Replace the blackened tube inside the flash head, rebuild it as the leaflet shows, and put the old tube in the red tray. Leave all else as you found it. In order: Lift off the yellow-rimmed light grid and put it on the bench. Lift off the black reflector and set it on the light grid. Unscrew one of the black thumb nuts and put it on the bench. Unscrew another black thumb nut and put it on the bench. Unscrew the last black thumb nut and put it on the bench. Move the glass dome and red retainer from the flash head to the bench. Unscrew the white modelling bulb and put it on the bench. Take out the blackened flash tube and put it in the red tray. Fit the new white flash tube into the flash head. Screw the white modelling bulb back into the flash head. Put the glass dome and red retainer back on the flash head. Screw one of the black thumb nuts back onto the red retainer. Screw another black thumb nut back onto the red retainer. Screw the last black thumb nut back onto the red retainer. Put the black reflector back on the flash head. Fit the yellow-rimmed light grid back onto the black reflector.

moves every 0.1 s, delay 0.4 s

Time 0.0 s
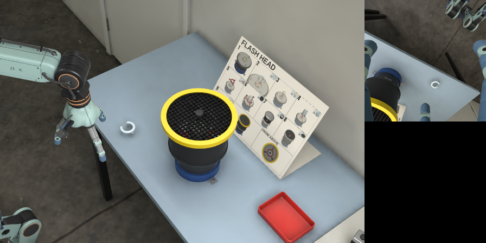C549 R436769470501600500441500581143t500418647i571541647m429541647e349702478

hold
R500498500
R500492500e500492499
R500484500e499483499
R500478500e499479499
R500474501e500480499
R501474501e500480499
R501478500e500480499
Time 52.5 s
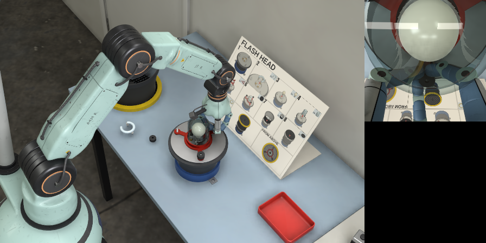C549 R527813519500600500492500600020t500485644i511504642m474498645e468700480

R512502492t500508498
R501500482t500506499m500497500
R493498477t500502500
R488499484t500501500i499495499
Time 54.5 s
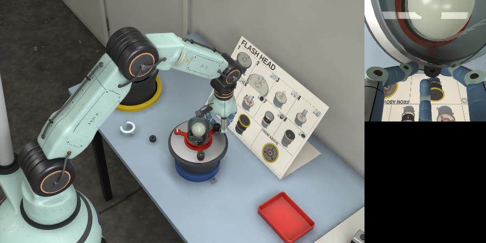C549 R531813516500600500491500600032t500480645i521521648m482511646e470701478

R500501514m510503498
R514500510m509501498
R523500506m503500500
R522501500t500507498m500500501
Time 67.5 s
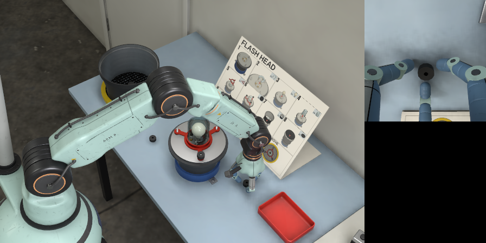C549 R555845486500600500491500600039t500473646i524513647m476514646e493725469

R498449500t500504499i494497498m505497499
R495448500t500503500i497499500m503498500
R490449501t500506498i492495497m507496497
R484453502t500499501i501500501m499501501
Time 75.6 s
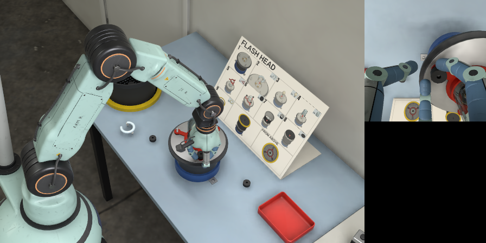C549 R518812485500600500491500600029t500479646i522510648m482511647e460689464

R491500517i504506502m504502499
R501501514m512505498
R513500509m511501497
R522500505m505501499
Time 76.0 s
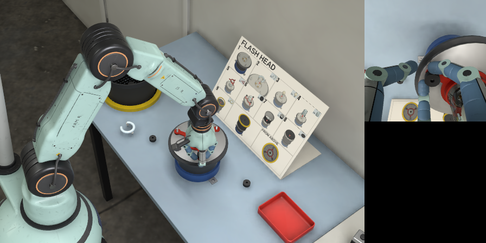C549 R514812488501600500491500600027t500479646i514505644m473506648e457687465

R521500500t500505499m501500500
R513501494t500507498m499500500
R502500484t500505498
R494500477t500501500i500499500
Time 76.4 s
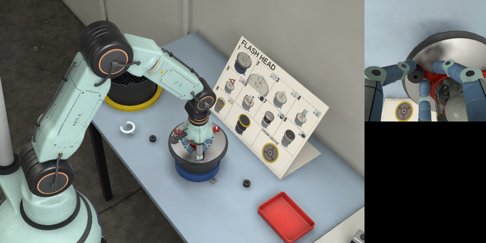C549 R515812492500600500491500600030t500473648i518510646m482511646e460689467

R489500482t500499500i499495499
R486500492i498486499m499500501
R484500506i494490497
R483500516i498495499
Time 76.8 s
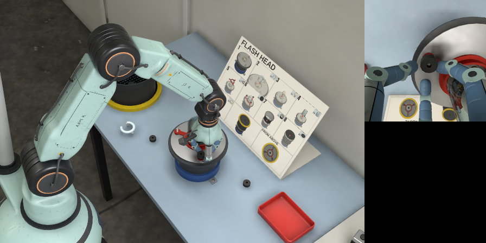C549 R519812489500600501491500600030t500480646i519521647m482511646e461689465

R490500518i500499500m504502499
R501501514m510503498
R514501509i501501500m511501497
R522500505i501501500m505501499
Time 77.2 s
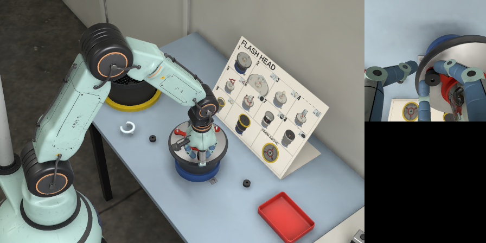C549 R514812487501600500491500600030t500479646i518510646m474506648e457687465

R520501500t500505499m501501500
R512501494t500507499
R502500484t500505499
R494499477t500501500i499499500
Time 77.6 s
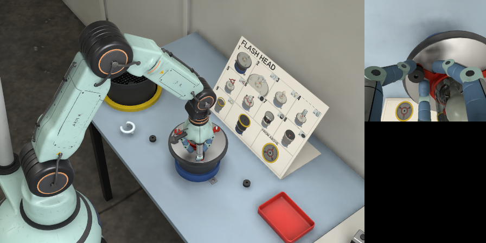C549 R516812492500600500491500600030t500473648i518510646m482510646e460689467

R489500483t500499500i498494499
R486500493i495489498
R484500506i494490497
R483500516i499496499
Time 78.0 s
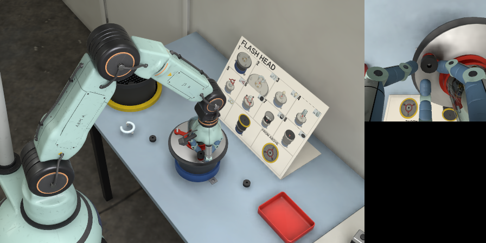C549 R519812489500600500491500600031t500480646i520521648m482511646e461689465

R491500518i501499500m505502500
R502501514m510502499
R514501509m509500498
R522500505m503501499
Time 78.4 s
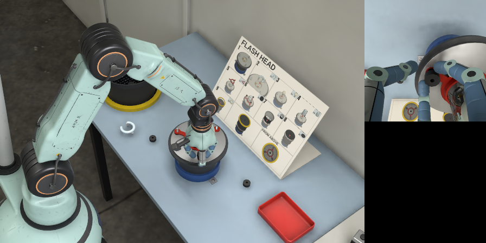C549 R514812487501600500492500600030t500479647i517510646m473506647e457687465

R520500500m501501500
R511501494t500507498
R501500484t500503499m499500500
R494500477t500501500
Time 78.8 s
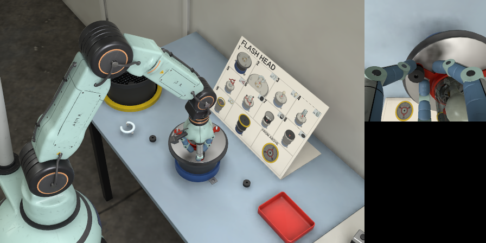C549 R516812492500600500491500600030t500473648i518510646m482510647e460689467

R489500482t500499500i499495500
R485500491i501486499
R482500503i500482499
R483500515i499488498
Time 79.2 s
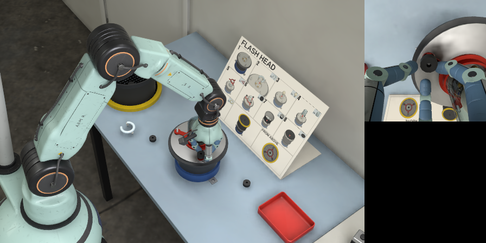C549 R519812489500600501491499600030t500479646i517521647m482511647e461689465

R491500518i500497500m506501499
R501501516i501501500m512507499
R512501511m513506498
R521500505m506502499
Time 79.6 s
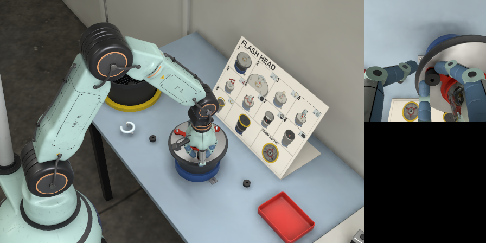C549 R514812487501600501492500600031t500478646i518511646m473507647e457687465

R521500500t500505499m501500500
R513500495t500508498m498499500
R498500493
R487499493t500501500
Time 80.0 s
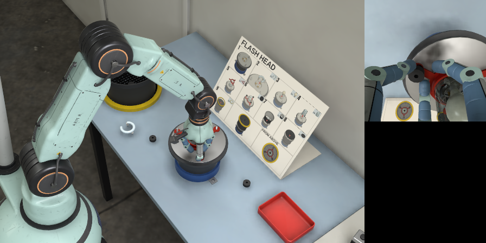C549 R515812492500600500492500600030t500473648i518510646m483511646e460689467

R489500495t500499500
R496500498
hold
Rt500505500i496498500m503498500
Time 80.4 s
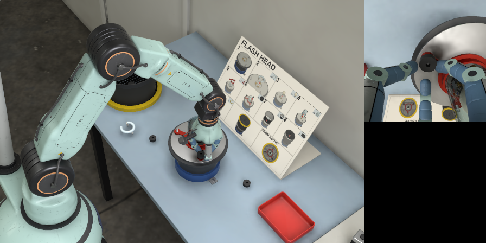C549 R518812491500600500491500600027t500480646i519513647m482511646e460689466

Rt500504500
Rt500505500i496498500m504498500
Rt500499500i500499500m504498500
Rt500501499i499499499m501500500
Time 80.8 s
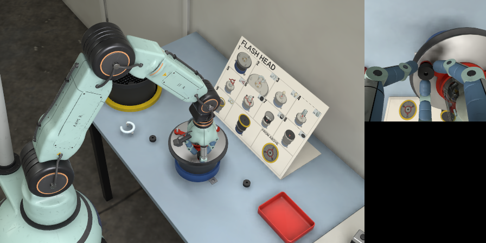C549 R516812490500600500491500600027t500479646i519511646m481511646e459688466

Rt500508497i490494495m508495496
Rt500515493i481490490m516491491
Ri482490490m516491490
hold
Rm515492491
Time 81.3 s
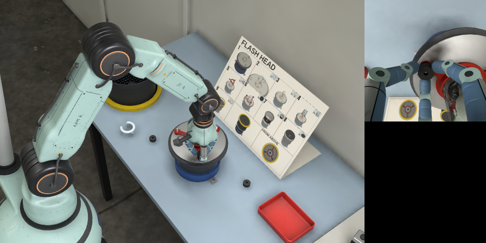C549 R516812490500600500491500600021t500482646i517509647m485509646e459688466

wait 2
R500499500500496500500
R500498500500492500500
R500497500500491500500
R500495500500492500500t500514494i482488490m517493491
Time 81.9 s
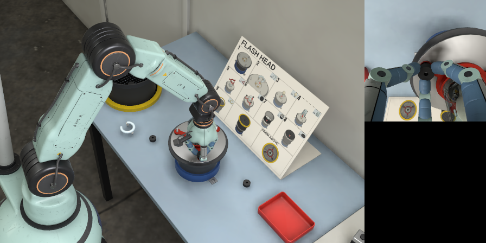C549 R516812490500600500491500600018t500483646i516509646m486508646e459688466

R500489500500495500500t500516492i481487488m519492489
R499482500t500514493i483488489m518493490
R500473500
R501463500
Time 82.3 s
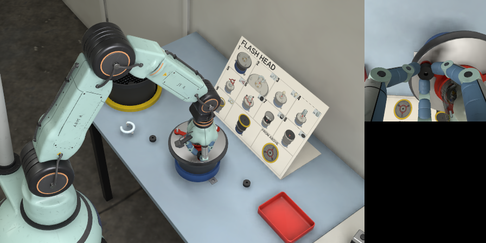C549 R516812490500600500481500598018t500484646i515510646m485507646e459688466

R500461500
R500464500t500515493i480486488m519491489
R503475498t500517491i478485486m521490487
R508487495i477485485m522490486
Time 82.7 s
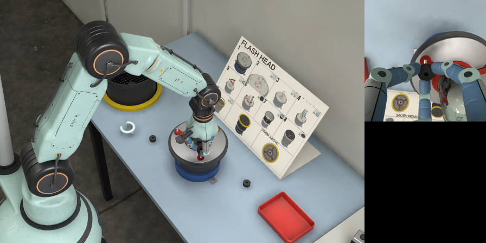C549 R516802490500600500478500597018t500484646i515510646m486508646e453684463

R519501490500502500500
R528513484500503500500
R535521480500503500500
R539525478500504500500
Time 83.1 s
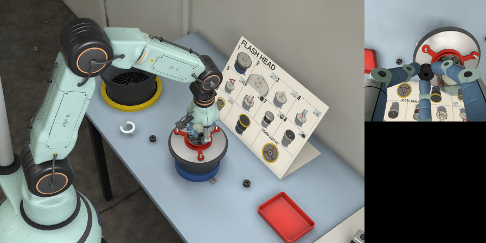C549 R517788489500600500478500597018t500484646i515509646m486508645e449682460

R537529479500504500500
R532532482500504499500
R524540486499504499500
R517547490499504499500
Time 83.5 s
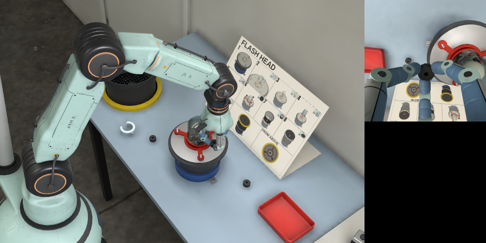C549 R530794482500600500482499598018t500484646i516509646m486507645e461688461

R510551494500503499500
R505551497500503499500
R502550499
R500548500
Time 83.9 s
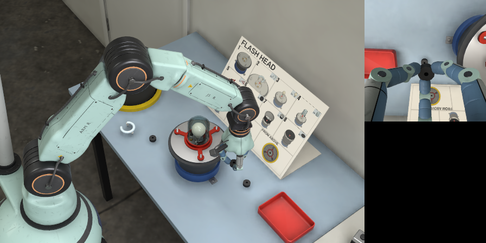C549 R543810475499600500488500599018t500484646i516509646m486507645e475699461

R499537501
R499527500
R500517500t500518490i477484484m522491487
R500512500
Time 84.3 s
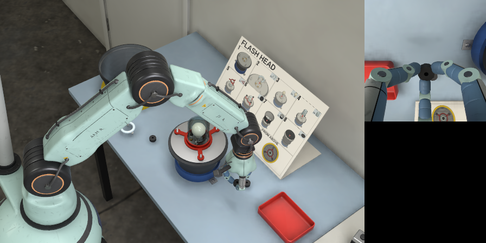C549 R545832473499600500491500600018t500484646i516509646m486507645e486710463

R500509500
R500506500
hold
hold
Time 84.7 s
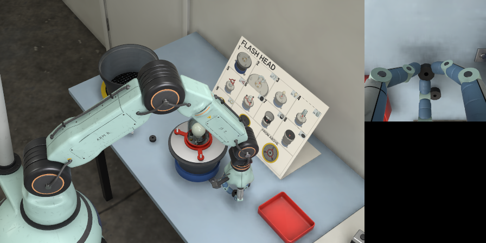C549 R545843474500600500491500600018t500484646i516509646m486508645e489716464

hold
Rt500509496i487492494m511495495
Rt500499500i499500500m501500500
Rt500498500i502501500m498501500
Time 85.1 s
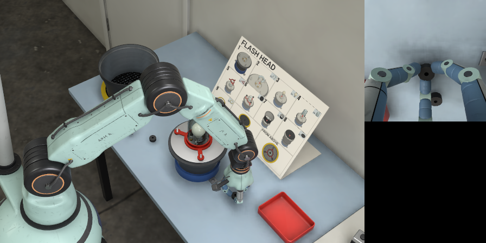C549 R545845474500600500491500600018t500484646i516509646m486508645e490717464

Rt500496500i503502500m497502500
Rt500492500i507504499m493504500
Rt500491500i507504499m492505500
Ri504503500m494503501
Rt500497500i501501500
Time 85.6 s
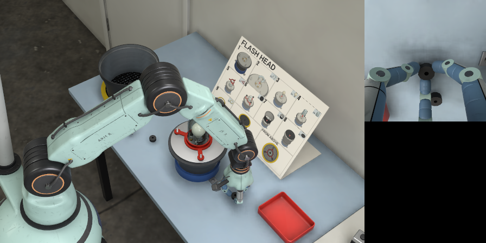C549 R545845474500600500491500600023t500481646i518510647m484509646e490717464

R500494500
R500483500
R500469500
R500456500
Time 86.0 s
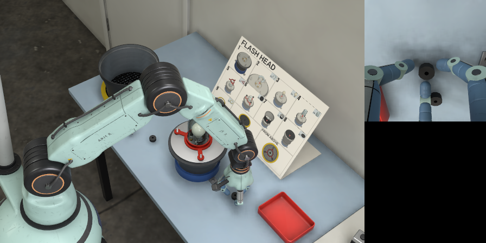C549 R545845474500600500491500600038t500473646i524514646m477513646e490717464

R499447501t500488500i511506500m489506500
R498446502t500479500i518510500m481511500
R496446505m483510500
R493447509t500489500
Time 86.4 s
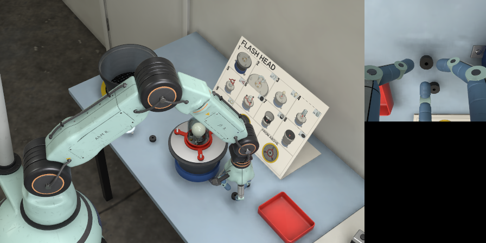C549 R545832474500600500491500600038t500473646i524514646m477513647e484709463

R489449514
R484452519
R479456525
R474464530
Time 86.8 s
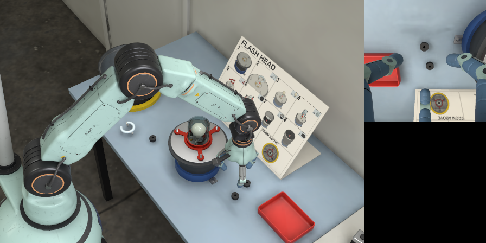C549 R543809476501600500491500600077t500453646i540523647m460523647e473697461

R470472536
R468481539
R467488540
R468495538
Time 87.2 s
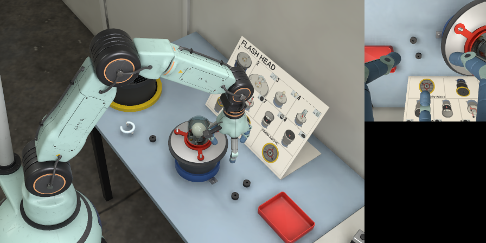C549 R534790486501600500491500600080t500452647i541524646m459524647e460688462

R473502531
R482506521
R491507511
hold
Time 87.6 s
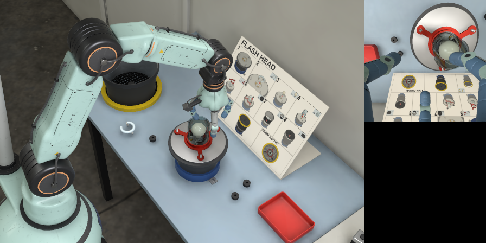C549 R519784503500600499491501600080t500452647i541524646m459524647e451684465

hold
hold
R500501500
R500502500
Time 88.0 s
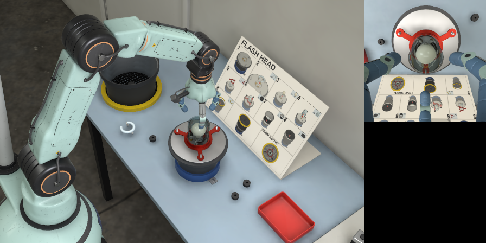C549 R514786509500600500491500600080t500452647i541524646m459524647e450684467

R500509500
R500517500
R500525500
R500528500t500505500i496498500m504498500
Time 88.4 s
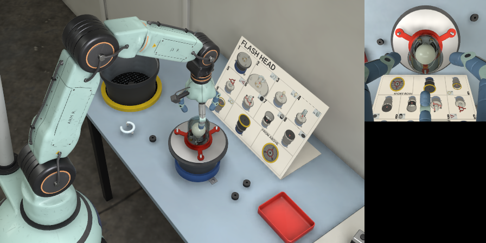C549 R514787509500600500491500600080t500452647i541524646m459524647e450684467

R500523500
R499517500t500505500i496498500m504497500
R499509500t500505500i496498500m504497500
Rt500505500i496498500m504497500
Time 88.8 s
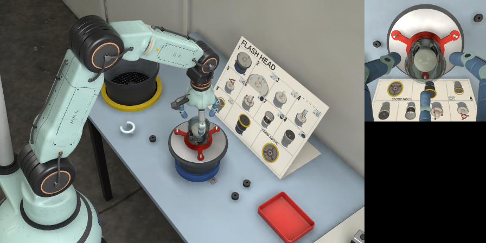C549 R514796509500600500491500600079t500453647i541523646m459524647e454686469

Rt500505500i496498500m505498500
Rt500499500i499500500m501500500
Rt500506499i492495499m508495498
Rt500513497i484491496m516490495
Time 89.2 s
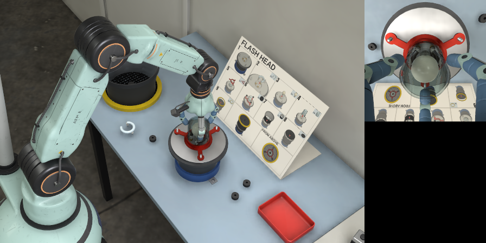C549 R514801509500600500491500600067t500459647i536521647m464521647e455688471

R500499500t500519495i478487493m522487492
R500492500
R500484500
R500477500
R500471500
R500460502m521487493
R498450505
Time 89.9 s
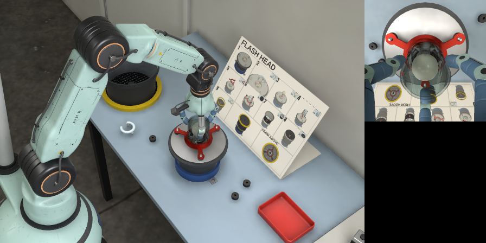C549 R514798509500600500491500600064t500461646i535520647m465520646e454687470

R495447510
R491450516
R487459526500500500500
R483471534
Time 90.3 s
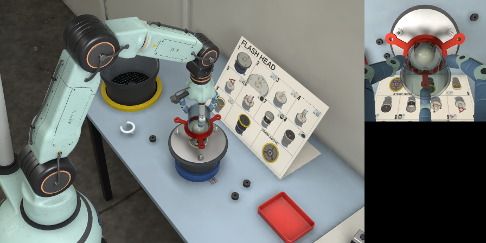C549 R514781510500600500491500600064t500461646i535520647m465520646e448683466

R478485542
R476499545
R477511543
R479520541
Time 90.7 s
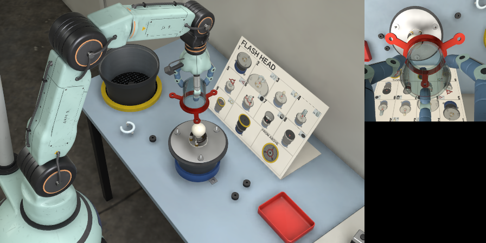C549 R508763520500600500491500600064t500461646i535520647m465520646e443681466

R481530536
R484538531
R487545525
R489549519
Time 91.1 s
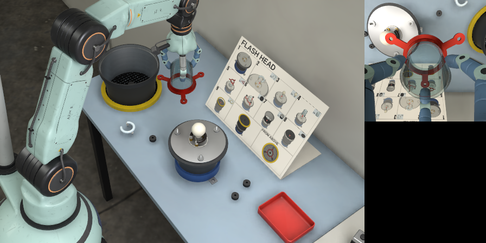C549 R498767539500600499491501600064t500461646i535520647m465520646e444684475

R492552514
R494553511
R496553508
R497554505
